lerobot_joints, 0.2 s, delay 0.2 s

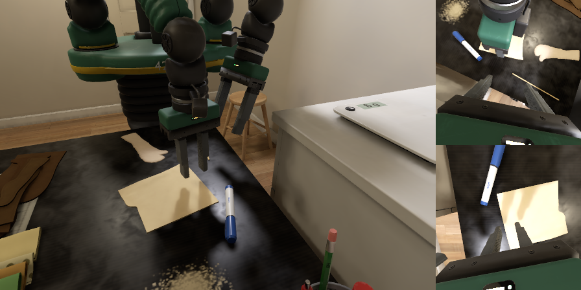R joints -23 53 4 83 -4 44 10, 522 23 39, 0 0 -100, 31 -95 0, 34. L joints 30 31 32 123 13 24 -86, 448 119 105, 12 -35 -93, -95 -31 0, 80. Torso joints 588. Base. Camera 970 -34 362, -83 21 -51, 25 97 -1
{"right_j1.pos": -23.1, "right_j2.pos": 52.5, "right_j3.pos": 3.6, "right_j4.pos": 83.1, "right_j5.pos": -3.9, "right_j6.pos": 44.5, "right_j7.pos": 10.1, "right_grip.pos": 31, "left_j1.pos": 30.3, "left_j2.pos": 30.6, "left_j3.pos": 32.4, "left_j4.pos": 123.5, "left_j5.pos": 12.6, "left_j6.pos": 24.3, "left_j7.pos": -85.8, "left_grip.pos": 73, "t1.pos": 587.8, "forward.pos": 0.0, "left.pos": 0.0, "turn_left.pos": 0.0}

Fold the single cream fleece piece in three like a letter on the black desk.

{"right_j1.pos": -23.5, "right_j2.pos": 54.0, "right_j3.pos": 3.5, "right_j4.pos": 82.4, "right_j5.pos": -3.9, "right_j6.pos": 43.8, "right_j7.pos": 10.5, "right_grip.pos": 31, "left_j1.pos": 30.3, "left_j2.pos": 30.6, "left_j3.pos": 32.4, "left_j4.pos": 123.5, "left_j5.pos": 12.6, "left_j6.pos": 24.3, "left_j7.pos": -85.8, "left_grip.pos": 73, "t1.pos": 587.8, "forward.pos": -0.1, "left.pos": -0.2, "turn_left.pos": 0.0}
